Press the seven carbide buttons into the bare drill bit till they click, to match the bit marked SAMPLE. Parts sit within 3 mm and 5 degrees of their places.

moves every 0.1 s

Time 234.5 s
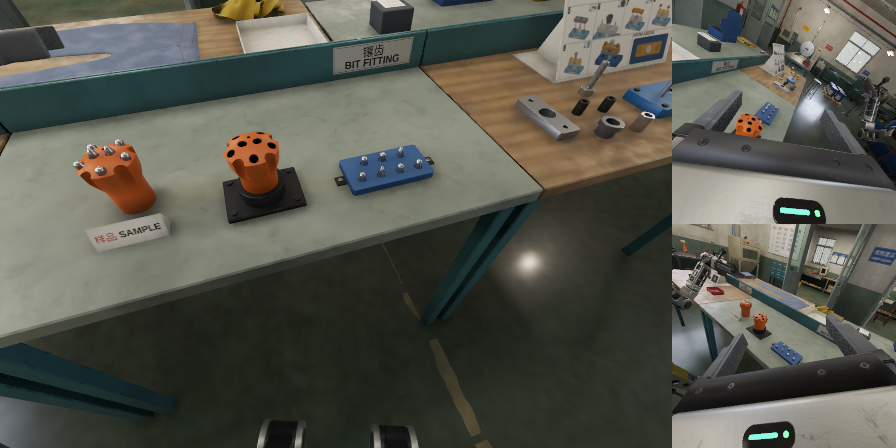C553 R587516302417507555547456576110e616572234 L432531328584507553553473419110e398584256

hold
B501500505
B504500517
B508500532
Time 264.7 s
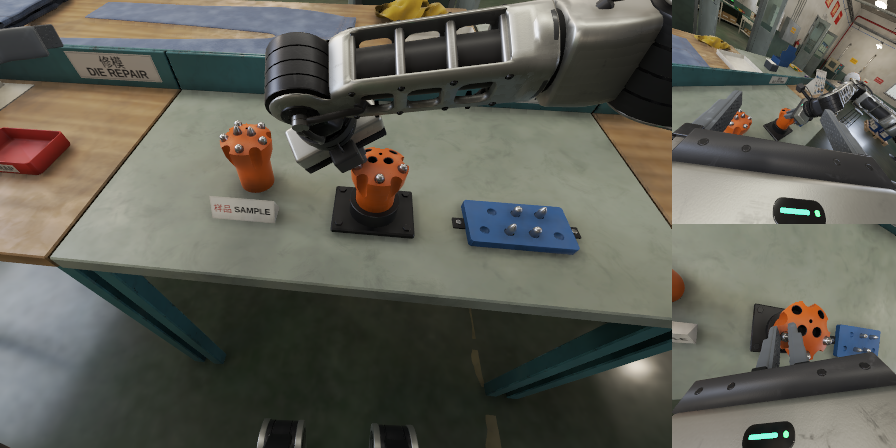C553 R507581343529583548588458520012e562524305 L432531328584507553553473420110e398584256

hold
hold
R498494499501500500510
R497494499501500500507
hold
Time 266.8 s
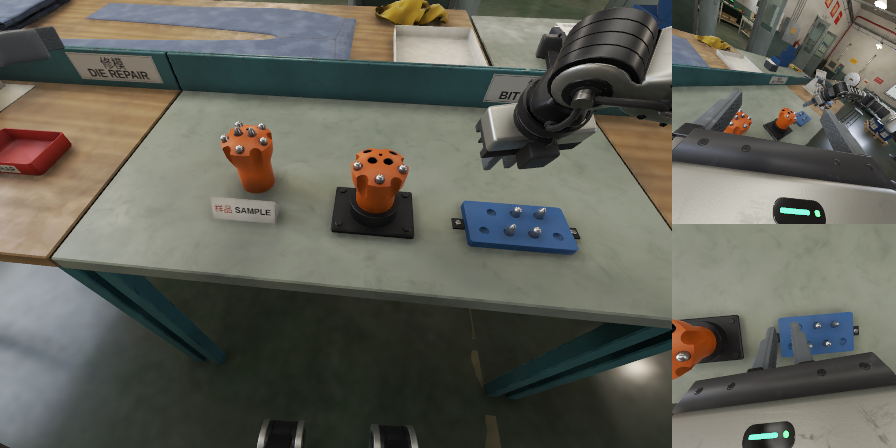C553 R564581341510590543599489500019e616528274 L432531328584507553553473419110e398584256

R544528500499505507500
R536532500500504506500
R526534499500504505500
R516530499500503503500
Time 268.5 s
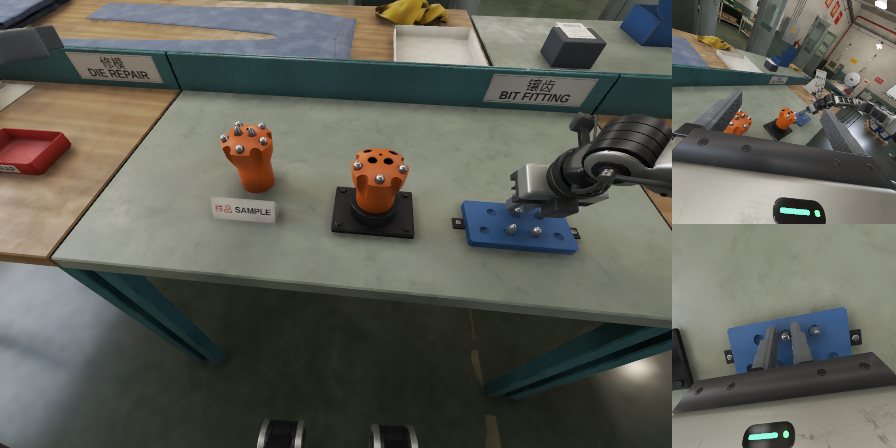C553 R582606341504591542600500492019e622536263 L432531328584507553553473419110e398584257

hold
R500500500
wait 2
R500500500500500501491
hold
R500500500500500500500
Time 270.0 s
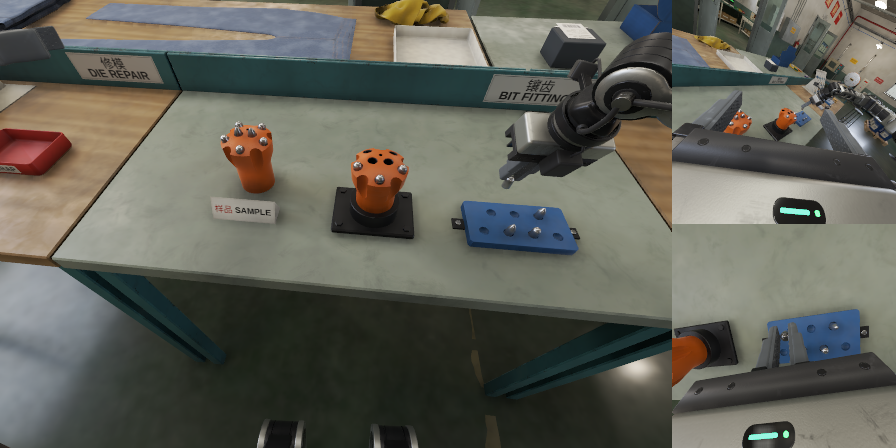C553 R569587344494593535600508497013e620531268 L432531328584507553553473419110e398584256

R453476512492495508500e480493533
R452479512491495509500
R451481512491495509500
R450484512492496509500
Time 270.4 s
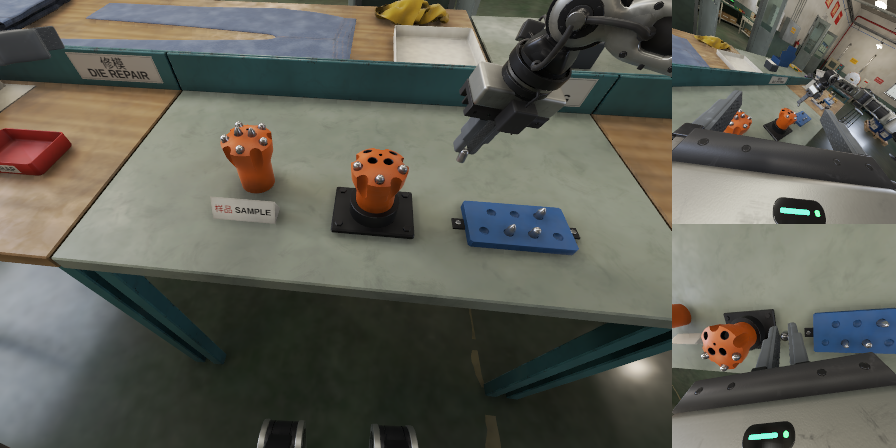C553 R551579349481595523598519501013e609528282 L432531328584507553553473420110e398584256

R449486512493496509500
R451489510494496507500
R457494508496497505500
R468500505498499504500
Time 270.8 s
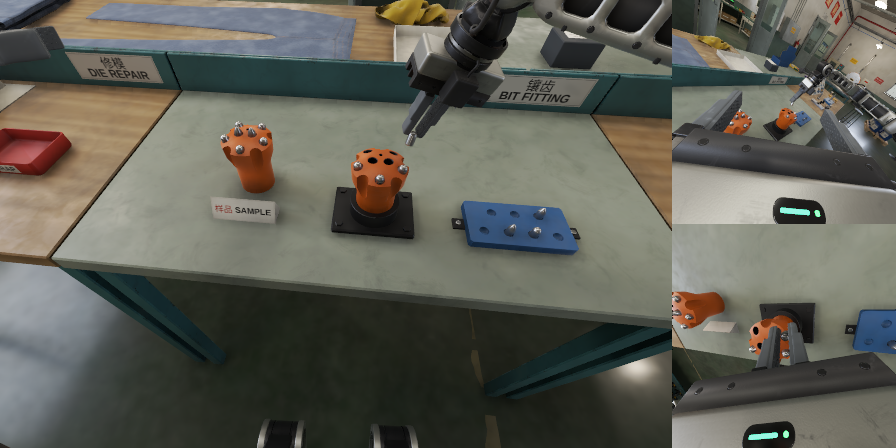C553 R528575353469594512595530505013e596528294 L432531328584507553553473420110e398584256

R482506500499500502500
R493507498
R498504499
hold
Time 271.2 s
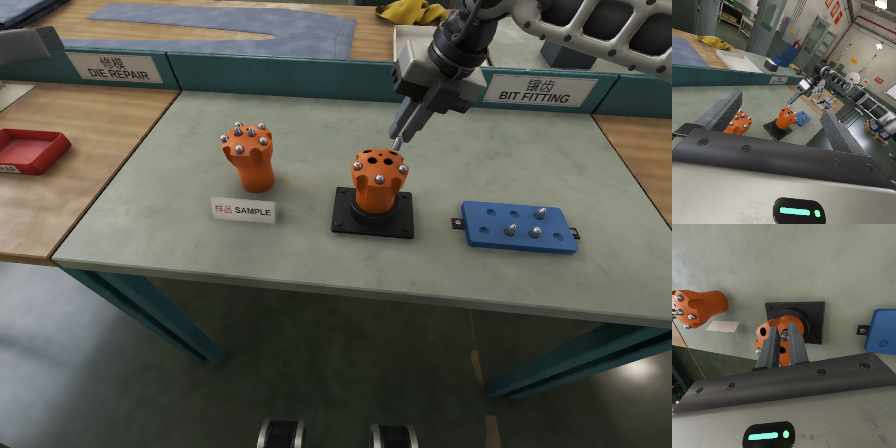C553 R525577353468594512595531504013e593529296 L432531328584507553553473419110e398584256

R500500500
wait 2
R500502500500500500493
R499504499500500500493
R498506498500500500493
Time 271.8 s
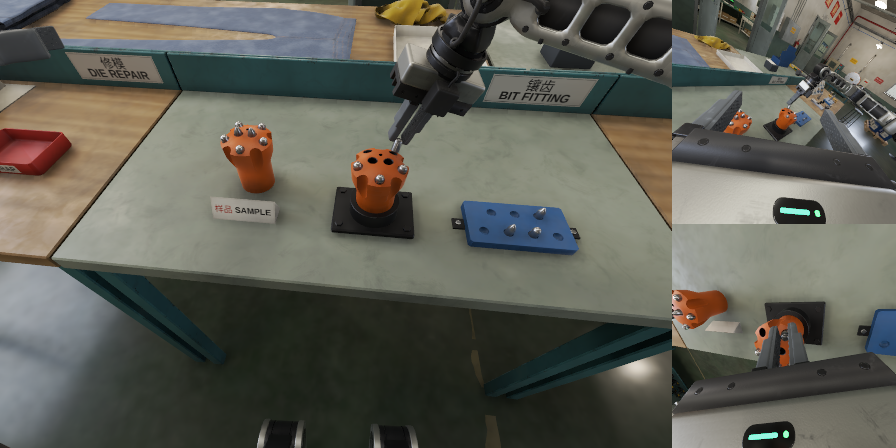C553 R524578353468594512595531504012e593530296 L432531328584507553553473419110e398584256

R497507498
R497508498
R497509497
R498509496
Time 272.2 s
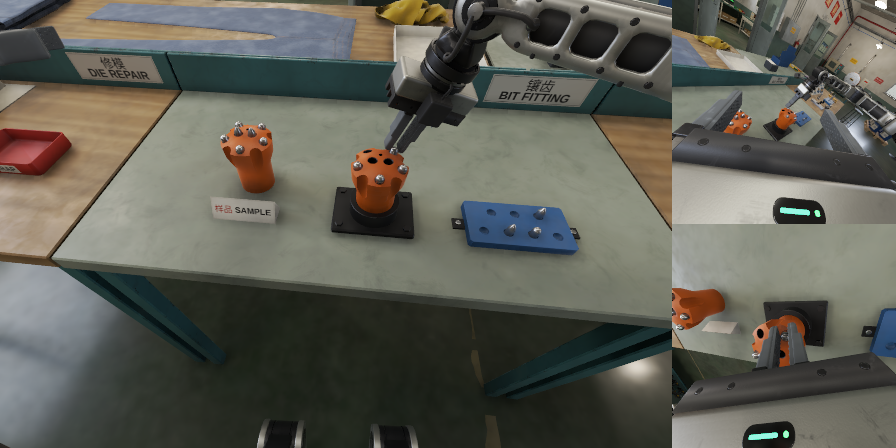C553 R523581352468594512595531504012e593531296 L432531328584507553553473419110e398584256

R498509496
hold
R498508497
R500502499
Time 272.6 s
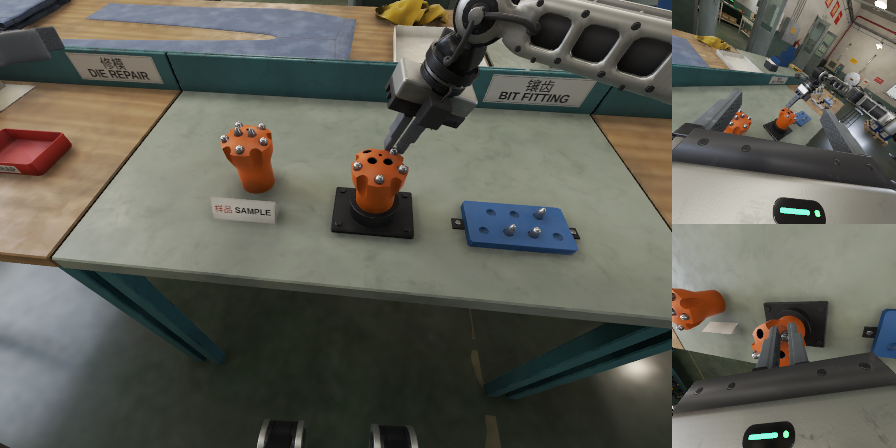C553 R523582352468594513595532504012e593532295 L432531328584507553553473419110e398584257

R502496501
R502495501
hold
hold
hold
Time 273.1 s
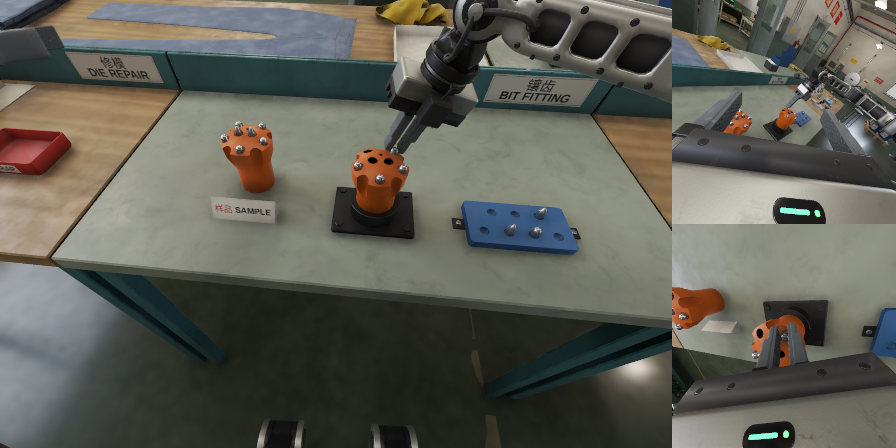C553 R523581352468594511595531504012e593531295 L432531328584507553553473419110e398584256

R502495502500500500510
R502495502500500500507
R501496500
R504492502
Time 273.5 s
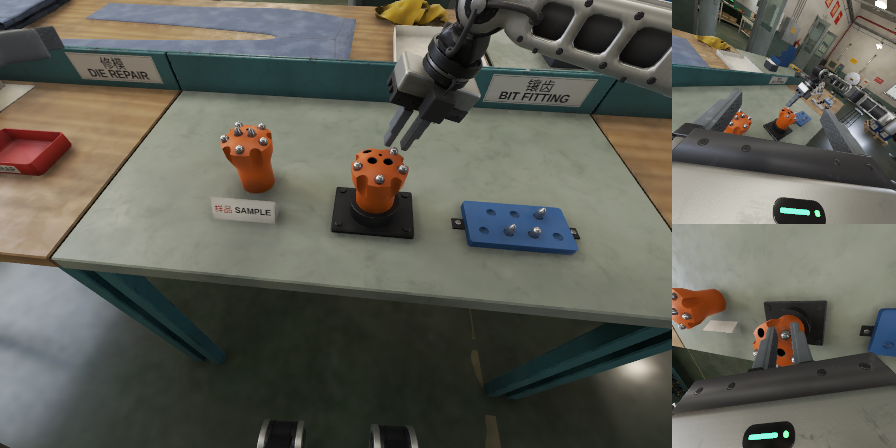C553 R524580352468594511595531504019e593531296 L432531328584507553553473419110e398584256

R511487502501500499500
R525492496502501498500
R539500488503503496500e529495479
R549506483505504494500e536496472
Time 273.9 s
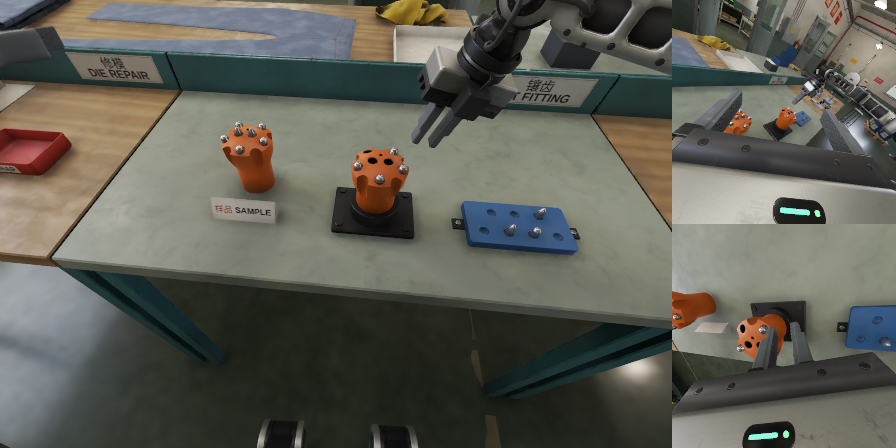C553 R537577349473595516596527503019e600529291 L432531328584507553553473419110e398584256

R551509481506505493500e536499468
R551512480506505492500e533501466
R551514479506505491500e530501464
R551516479507506491500e528502463
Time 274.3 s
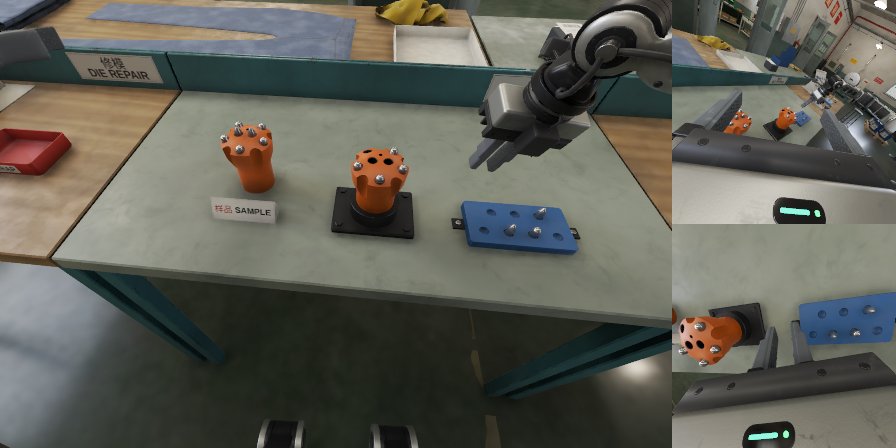C553 R559583340487595528599515497019e615528275 L432531328584507553553473419110e398584256

R550518480507506491500
R548521480506506491500
R546524481506505492500
R539527484505504494500
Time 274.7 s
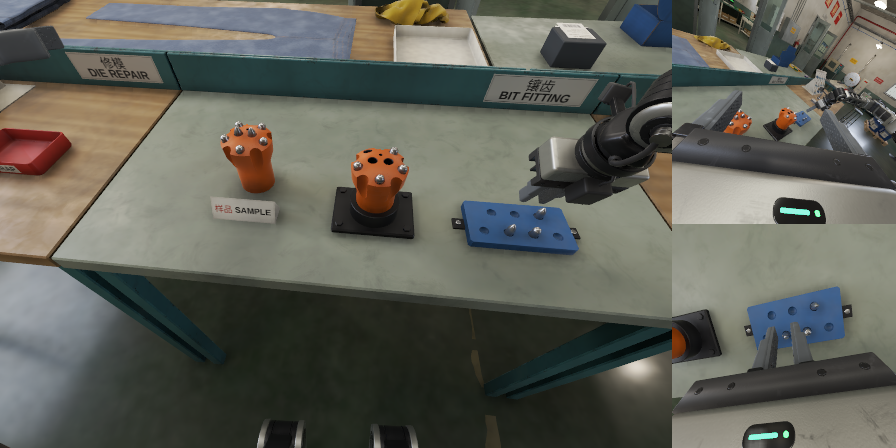C553 R578591333500593536599504490019e624531258 L432531328584507553553473419110e398584256

R529527488503503495500
R516524493
R506518497501501499500
R501510499
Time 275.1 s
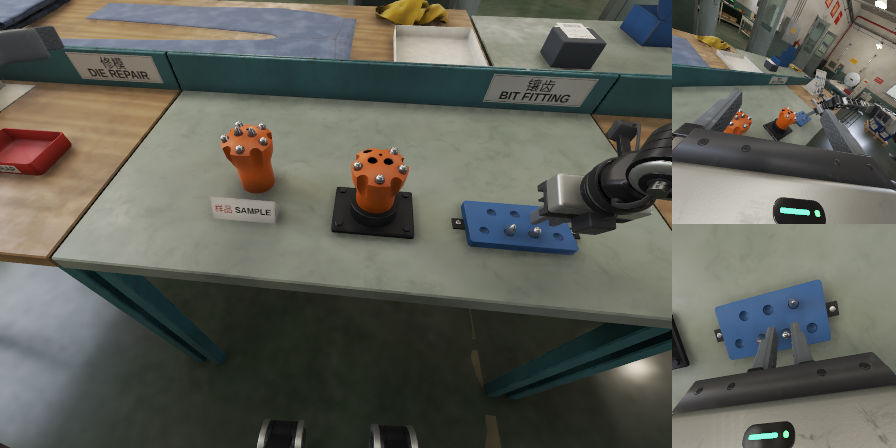C553 R586601329505592539599500487019e626533252 L432531328584507553553473419110e398584256

hold
hold
hold
hold
R500505501
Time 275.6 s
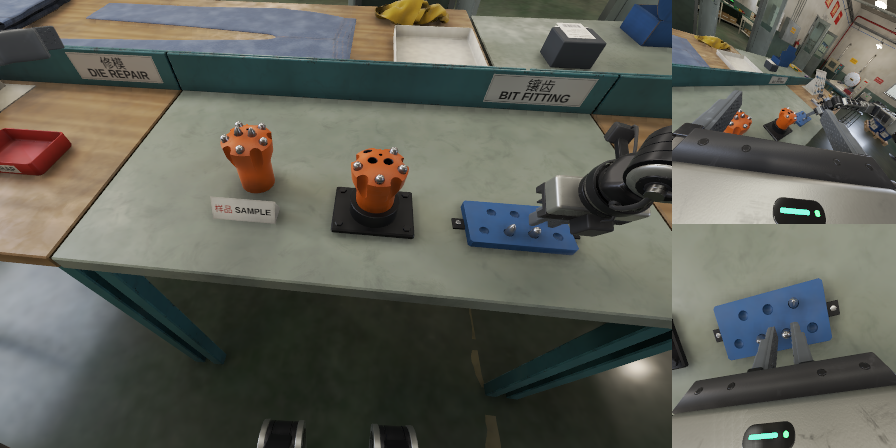C553 R586602329505592540599500487019e626533252 L432531328584507553553473419110e398584256

R500510501
R500510500
R501506500
hold
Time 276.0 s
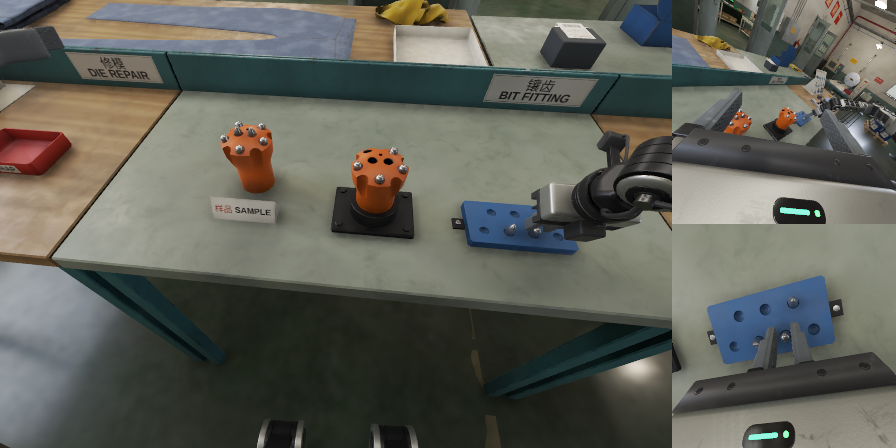C553 R586606329505592540599500487019e626534253 L432531328584507553553473419110e398584256

R500501500
hold
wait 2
R500500500500500500491
hold
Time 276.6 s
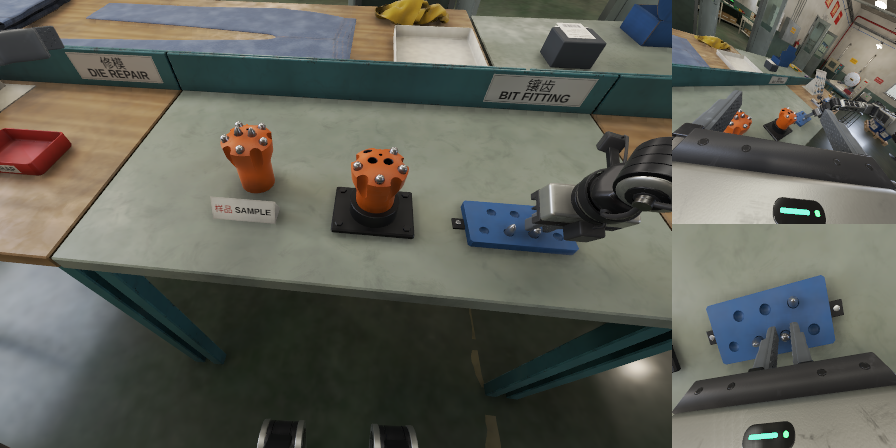C553 R586606329505592540599500487013e626534253 L432531328584507553553473419110e398584256

hold
hold
R500495500
R500485500500499500497
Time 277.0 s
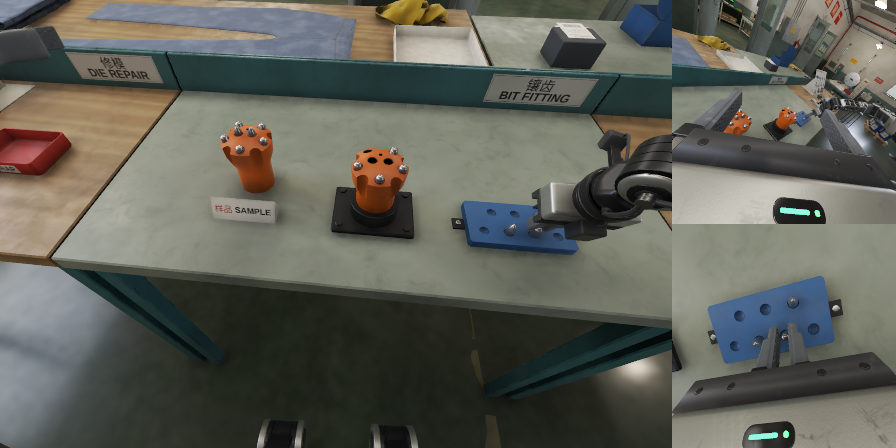C553 R586604329505592540599500488013e626534253 L432531328584507553553473419110e398584256

R495473502499499500500
R488464504497498499500
R477461508495497498500e493489523
R467463512494496497500e487487537
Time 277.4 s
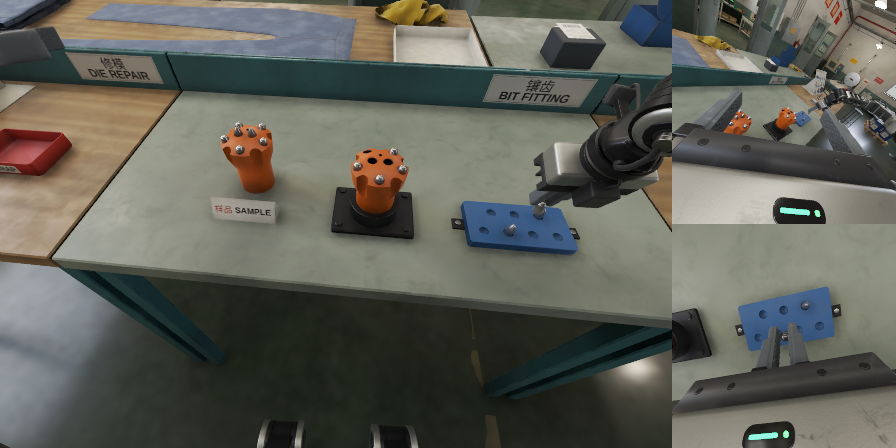C553 R579589332505593535600498491013e625531257 L432531328584507553553473419110e398584256

R460468516493496497500e479488545
R456473517493495497500e474489547
R454477517492495497500e468486547
R453480517492494497500
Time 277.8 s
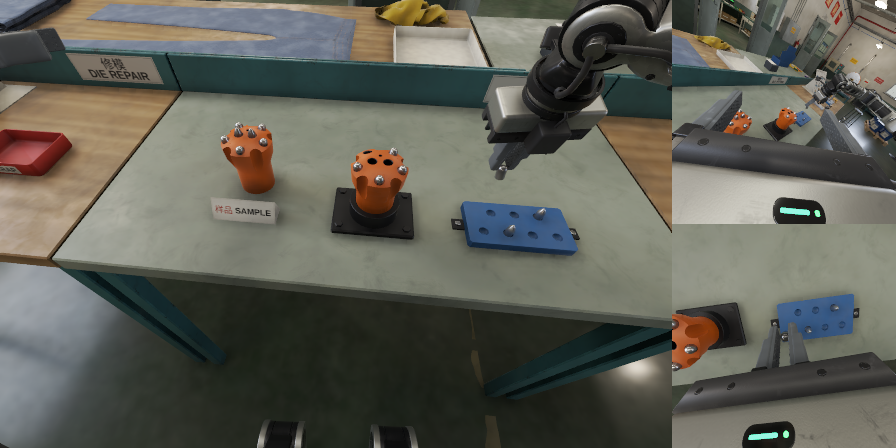C553 R560577339507597524600492499013e613525278 L432531328584507553553473420110e398584256

R451483518492494497500
R450485518492494497500
R450488518492494497500
R450490518493495497500
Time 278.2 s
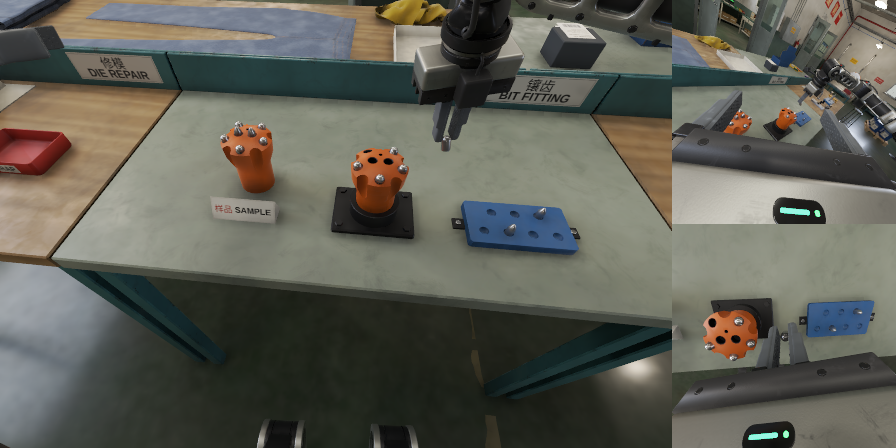C553 R538571347510599513599488510013e593521295 L432531328584507553553473420110e398584256

R449494518494495497500
R448498517494495497500
R452504515494496498500
R458511512496497498500
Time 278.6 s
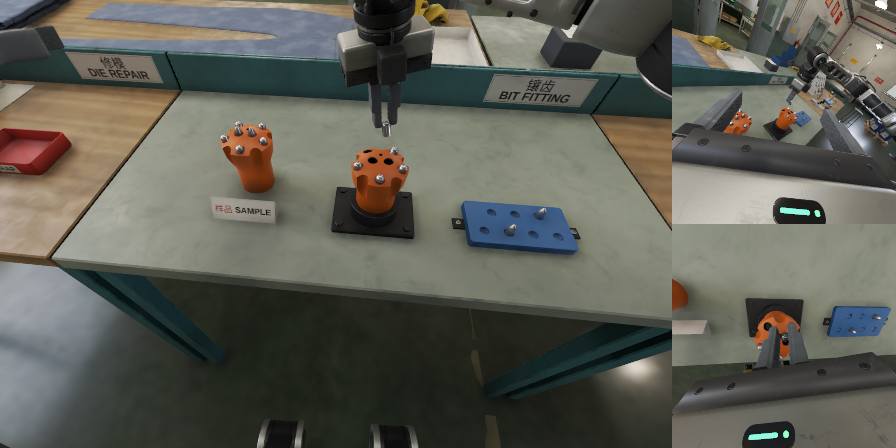C553 R516571354514599504597486517013e566520305 L432531328584507553553473420110e398584256

R472516507498498499500
R488517501
R499513499
hold
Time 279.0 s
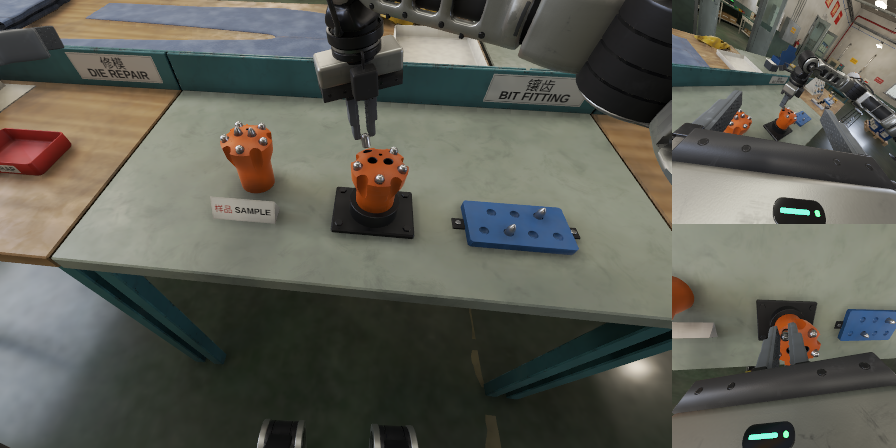C553 R511577355514599503597485519013e557523306 L432531328584507553553473419110e398584256

R501501500
hold
hold
hold
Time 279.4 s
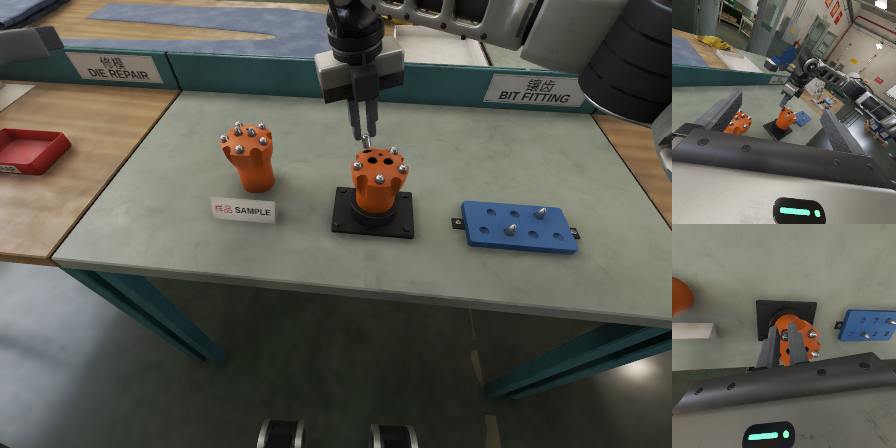C553 R511577355514599503597485519013e558524306 L432531328584507553553473419110e398584256

R500502500500499500493
R501504499500499500493
R501506498499500500494
R501506497
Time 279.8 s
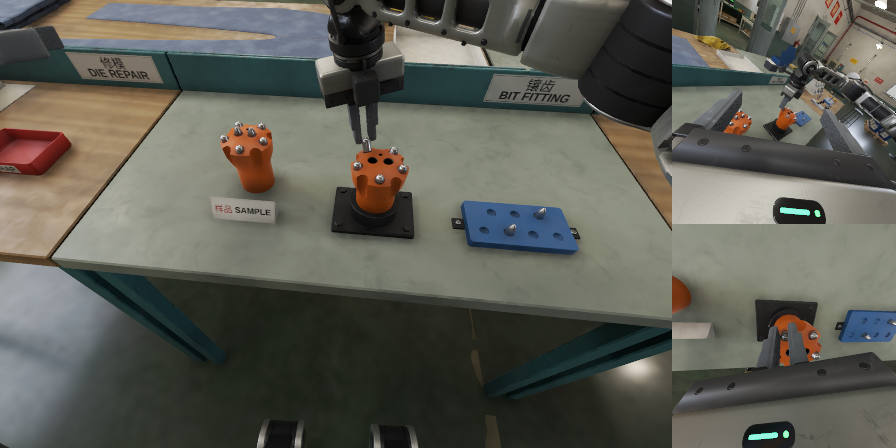C553 R511579354514599503597486519012e558524306 L432531328584507553553473419110e398584256

R502507497
R503509497
R503510496
R502509496
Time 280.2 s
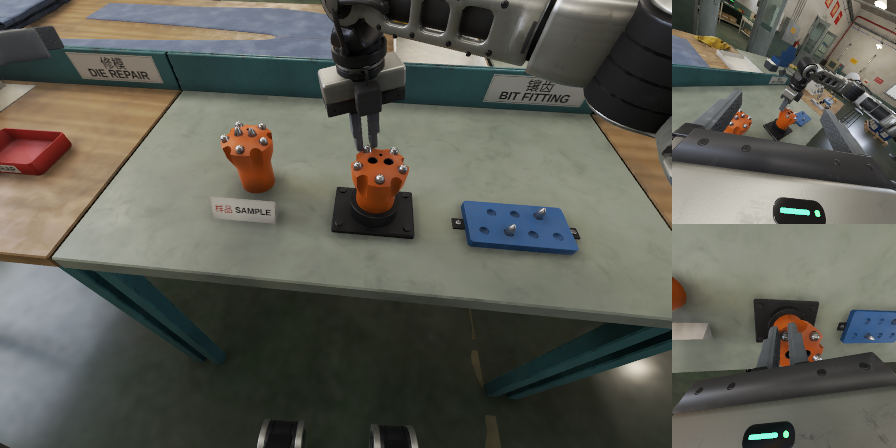C553 R512582353514599503597486519012e560526306 L432531328584507553553473419110e398584257

hold
R502507497499500499500
R501501500
R499496502
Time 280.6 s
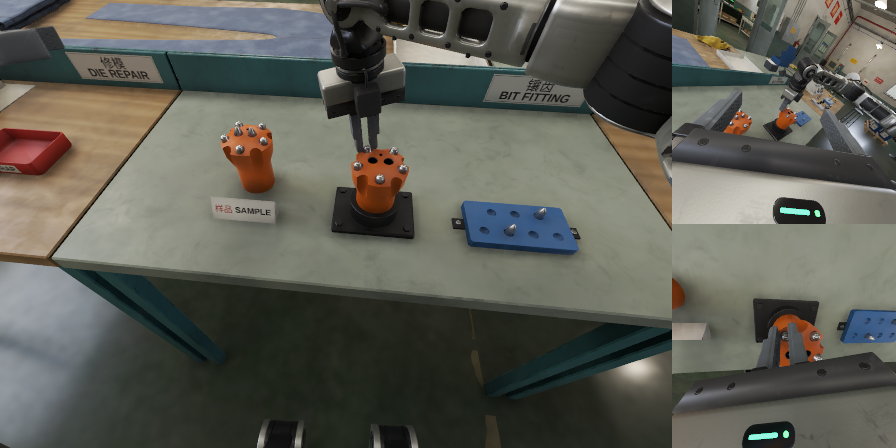C553 R512582353514599503597485519012e560526306 L432531328584507553553473419110e398584256

R499494503
hold
hold
R499494503501500500510
R499494503501500500507
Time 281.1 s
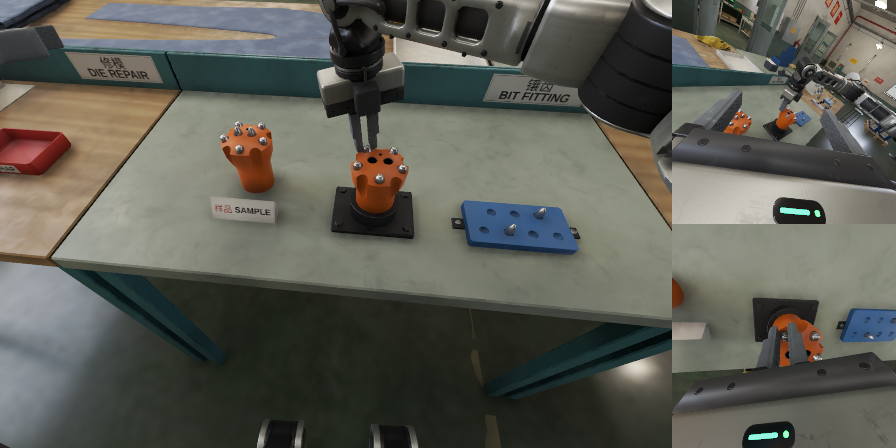C553 R512582353515599502597485519017e559526306 L432531328584507553553473419110e398584257

hold
hold
R500499500
R499492502
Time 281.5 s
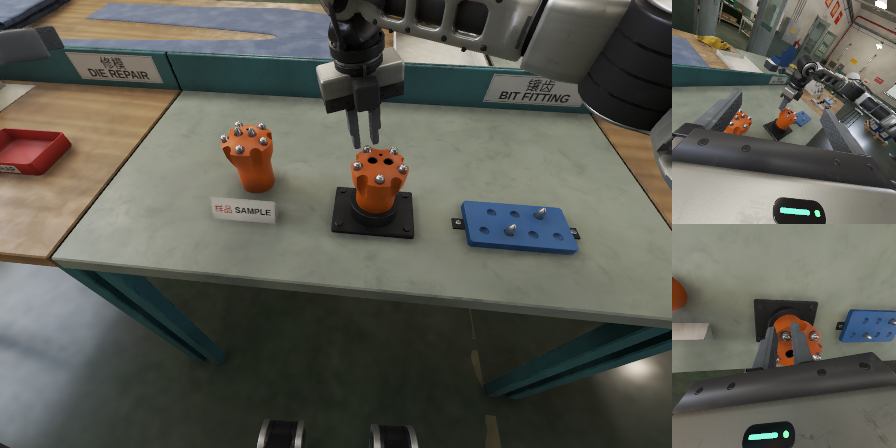C553 R512580354515599502597485519019e558525306 L432531328584507553553473419110e398584256

R501484504501500500500
R516483499502501501500
R533488491504502502500
R545495485506503503500
